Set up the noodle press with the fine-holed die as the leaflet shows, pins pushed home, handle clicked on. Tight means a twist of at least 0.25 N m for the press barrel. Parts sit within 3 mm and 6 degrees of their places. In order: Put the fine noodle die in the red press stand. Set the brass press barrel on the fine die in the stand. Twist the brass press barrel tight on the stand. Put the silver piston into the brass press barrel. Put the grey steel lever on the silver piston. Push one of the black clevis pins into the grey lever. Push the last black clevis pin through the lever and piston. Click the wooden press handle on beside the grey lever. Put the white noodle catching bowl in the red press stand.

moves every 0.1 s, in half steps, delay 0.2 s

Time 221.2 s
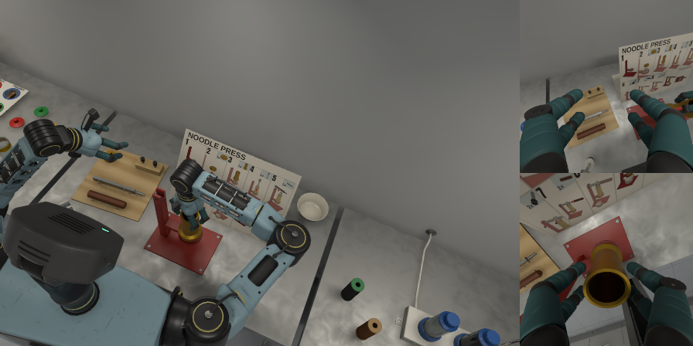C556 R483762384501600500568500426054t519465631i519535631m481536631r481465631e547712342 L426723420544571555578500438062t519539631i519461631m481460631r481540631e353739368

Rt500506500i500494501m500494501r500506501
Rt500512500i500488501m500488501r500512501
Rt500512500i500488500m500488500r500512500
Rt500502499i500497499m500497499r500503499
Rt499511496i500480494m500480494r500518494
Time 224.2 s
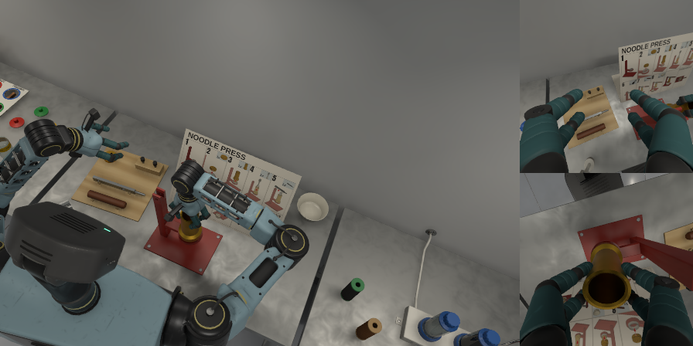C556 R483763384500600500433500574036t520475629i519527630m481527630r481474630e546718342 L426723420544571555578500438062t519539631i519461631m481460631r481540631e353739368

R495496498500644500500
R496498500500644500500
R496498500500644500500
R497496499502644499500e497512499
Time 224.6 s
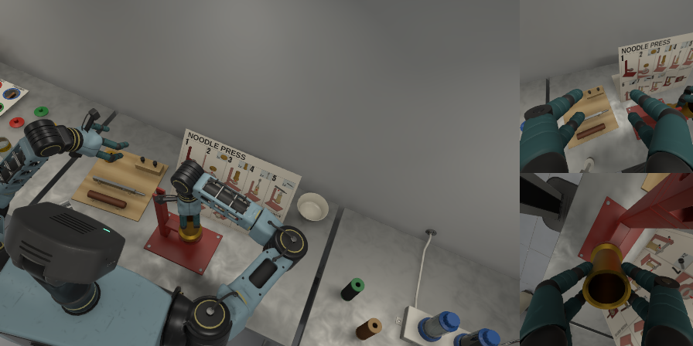C556 R483763384500600500507500600036t520475629i519527630m481527630r481474630e545719342 L426723419544571555578500438062t519539631i519461631m481460631r481540631e353739368

R497498499502644499500
R497496499502644499500
R497496499501644502500t498525490i501459478m501459478r501541478e496510500
R497498499501644502500i501459478m501459478r501540478
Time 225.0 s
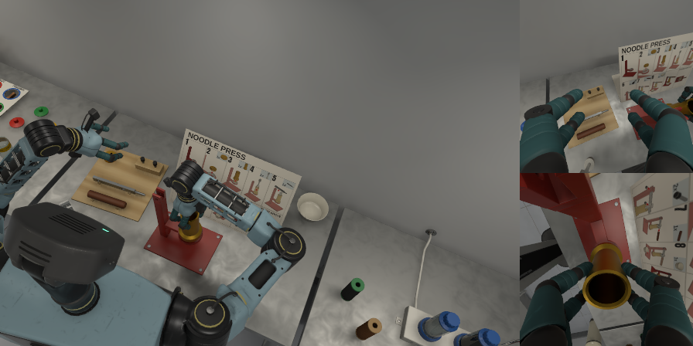C556 R483763384500600500576500565036t520475629i519527630m481527630r481474630e545722342 L426723419544571555578500438062t519539631i519461631m481460631r481540631e353739368

R499498498500636500500i501459478m501459478r501540478
R499496498502598499500i501459478m501459478r501540478
R499496498502556499500i501459478m501459478r501540478
Ri501459478m501459478r501540478
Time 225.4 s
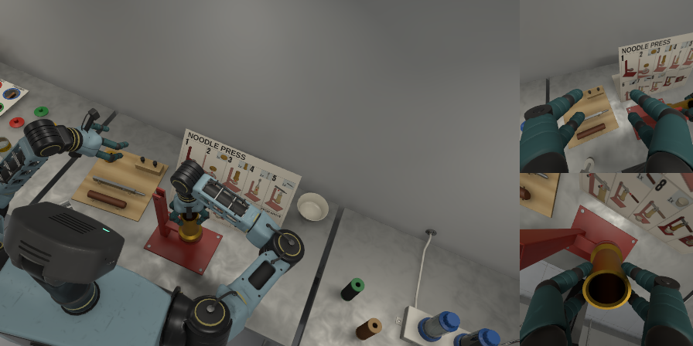C556 R483763384500600500600500497036t520475629i519527630m481527630r481474630e544724341 L426723420544571555578500438062t519539631i519461631m481460631r481540631e353739368

R499496498500508500500i501459478m501459478r501540478
Ri501459478m501459478r501540478
Ri501459478m501459478r501540478
Rt499519494i501467486m501467486r501532486
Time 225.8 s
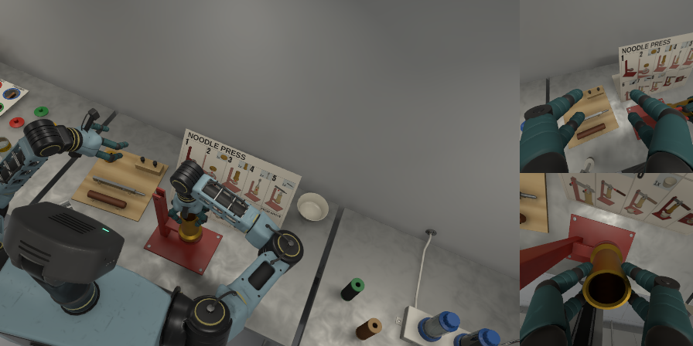C556 R483763384500600500599500487036t520475629i519527630m481527630r481474630e544724341 L426723420544571555578500438062t519539631i519461631m481460631r481540631e353739368

Rt500507498i500488497m500488497r500512497
Rt500499500i500501500m500501500r500499500
Rt500497500i500503500m500503500r500497500
Rt500495500i500504500m500504500r500495500
Rt499492501i500506500m500506500r500493500
Rt499493501i500506500m500506500
Ri500503500m500504500
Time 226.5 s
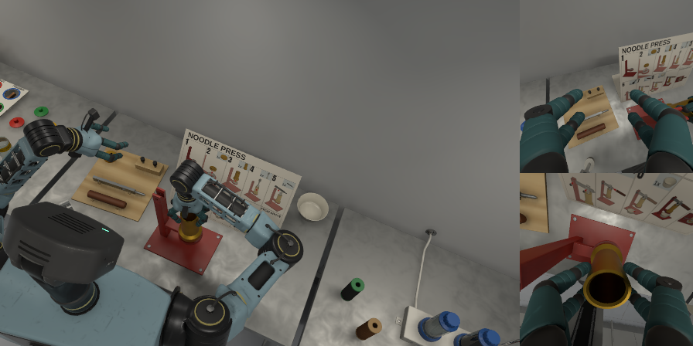C556 R483763384500600500599500487044t520471630i519531631m481532631r481470630e544724341 L426723420544571555578500438062t519539631i519461631m481460631r481540631e353739368

Rm500501500
hold
R501500497500492500500
R501500497500456500500
R501500497500414500500
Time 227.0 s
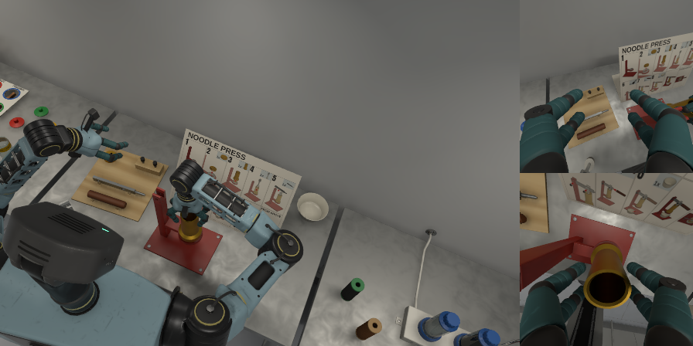C556 R483763384500600500599500487054t519465631i519535631m481536631r481465631e544724341 L426723420544571555578500438062t519539631i519461631m481460631r481540631e353739368

R499498498500380500500
R501498497500364500500e505482502
R501498497500360500500
R501498497500358500500
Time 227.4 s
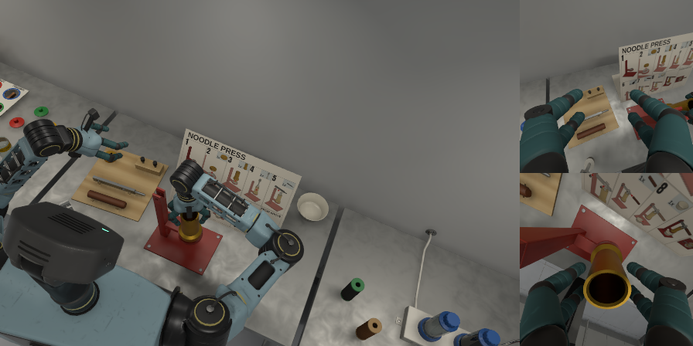C556 R483763384500600500595500533054t519465631i519535631m481536631r481465631e544722342 L426723420544571555578500438062t519539631i519461631m481460631r481540631e353739368

R501500497500356500500
R501498497500356500500
R501498497500356500500
R499498498498356501500e503482503
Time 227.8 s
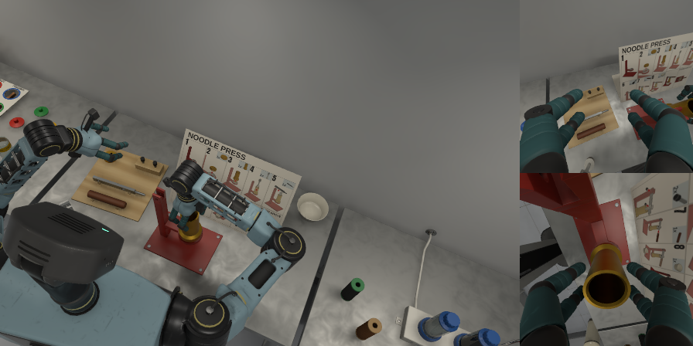C556 R483763384500600500543499590054t519465631i519535631m481536631r481465631e545720342 L426723420544571555578500438062t519539631i519461631m481460631r481540631e353739368

R499498498500356500500
R502498499500356500500
R501500497500356500500
R501498497500356500500
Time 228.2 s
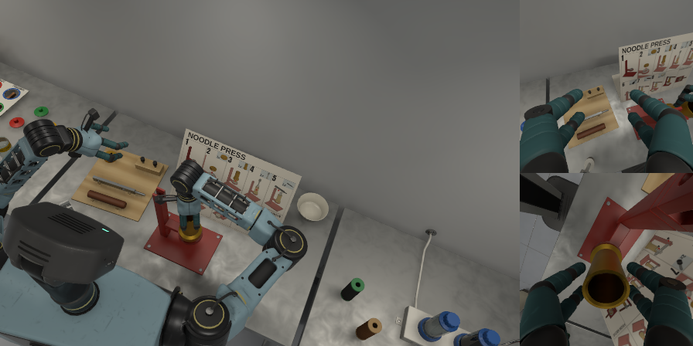C556 R483762384500600500466500594054t519465631i519535631m481536631r481465631e546718342 L426723420544571555578500438062t519539631i519461631m481460631r481540631e353739368

R501498497499356498500
R501498497499356498500
R501500497500356500500e503486501
R499500498500356500500
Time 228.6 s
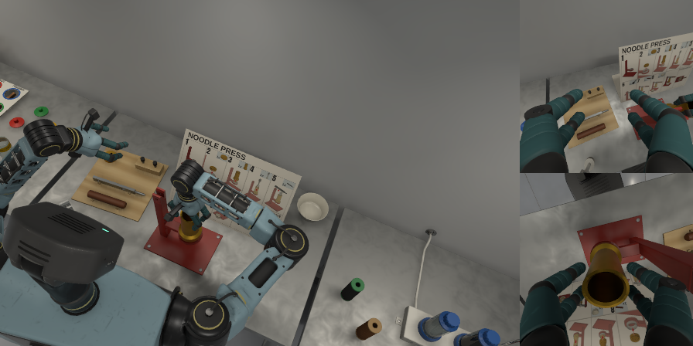C556 R483762384500600500409500541054t519465631i519535631m481536631r481465631e546717342 L426723420544571555578500438062t519539631i519461631m481460631r481540631e353739368

R499498498500356500500
R501498497500356500500
R501498497500356500500
R501498497500356500500
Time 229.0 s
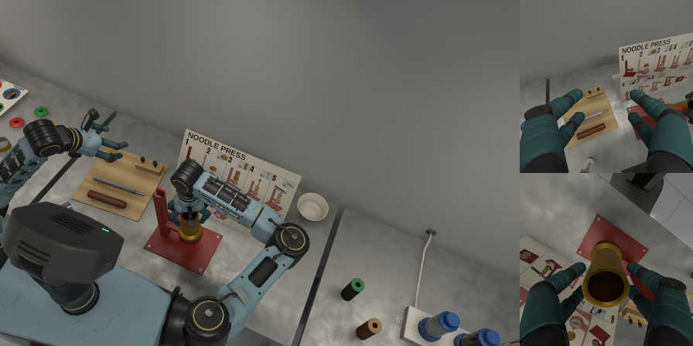C556 R483762384500600500407500464054t519465631i519535631m481536631r481465631e547715342 L426723420544571555578500438062t519539631i519461631m481460631r481540631e353739368

R501498497500356500500
R501498497502356499500e501488502
R501498497502356499500
R501498497500356500500
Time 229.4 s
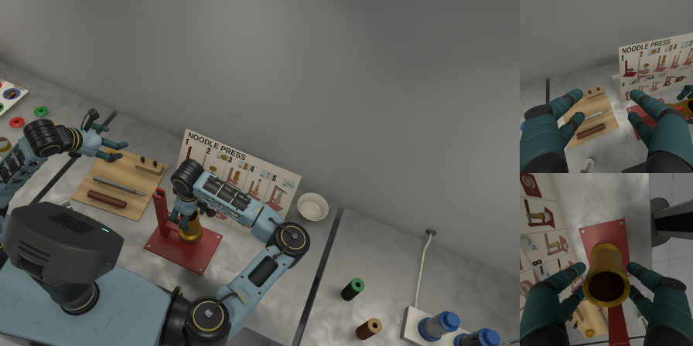C556 R483762384500600500461500408054t519465631i519535631m481536631r481465631e547714342 L426723420544571555578500438062t519539631i519461631m481460631r481540631e353739368

R501498497500356500500
R499498498500364500500
R499500498500400500500
hold
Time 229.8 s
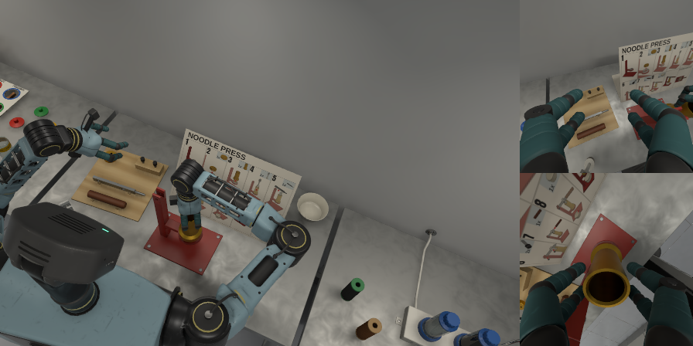C556 R483762384500600500539500408054t519465631i519535631m481536631r481465631e547712342 L426723420544571555578500438062t519539631i519461631m481460631r481540631e353739368

R501500497500476500500
hold
hold
hold
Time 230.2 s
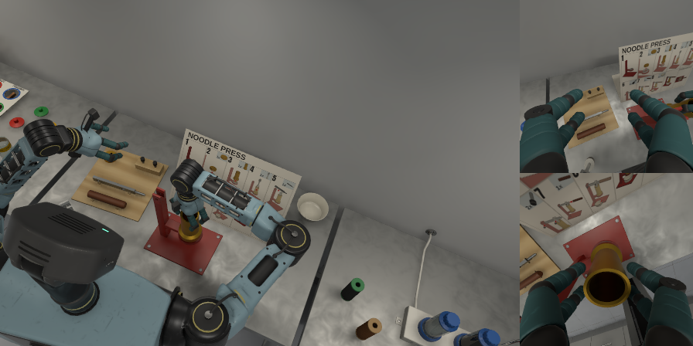C556 R483762384500600500567500426054t519465631i519535631m481536631r481465631e547712342 L426723420544571555578500438062t519539631i519461631m481460631r481540631e353739368

Rt500506500i500494500m500494500r500506500
Rt500512500i500488500m500488500r500512500
Rt500512500i500488500m500488500
Rt500501500i500499500m500499500r500501500
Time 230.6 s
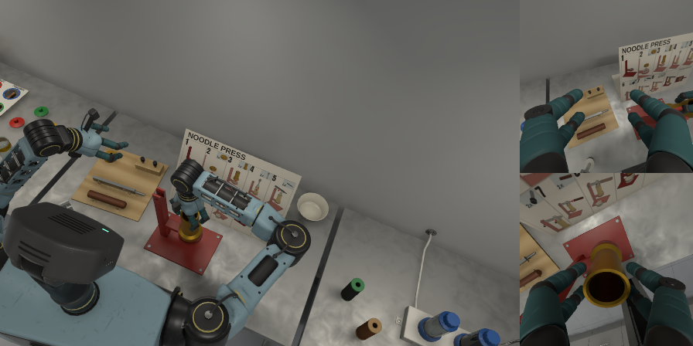C556 R483762384500600500567500426045t519470631i519531631m481531631r481469631e547712342 L426723420544571555578500438062t519539631i519461631m481460631r481540631e353739368

Rt500510497i500483495m500483495r500517495
Rt500522492i500466486m500466486r500533487
Rt500530487i500456477m500456477r500543477
Rt499528488i500458478r500542478
Rm500458478
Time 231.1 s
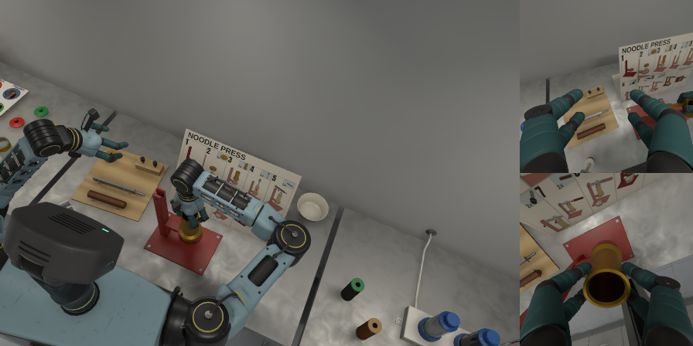C556 R483762384500600500567500426037t520474630i519527630m481527630r481473630e547712342 L426723420544571555578500438062t519539631i519461631m481460631r481540631e353739368

Rt498526489
R499498498502508499500
R501498497502544499500
R500498496502586499500e502498499
R500498496501620502500
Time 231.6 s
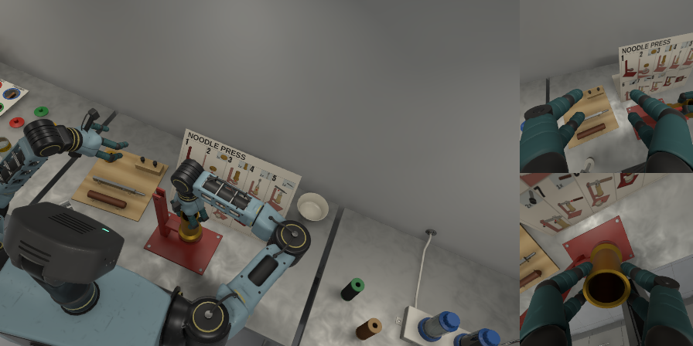C556 R483762384500600500565499424035t520475630i519526630m481527630r481473630e547713342 L426723420544571555578500438062t519539631i519461631m481460631r481540631e353739368

R500498496501636502500
R500498496500642500500
R499498494502642499500
R498498495501644497500e498506501
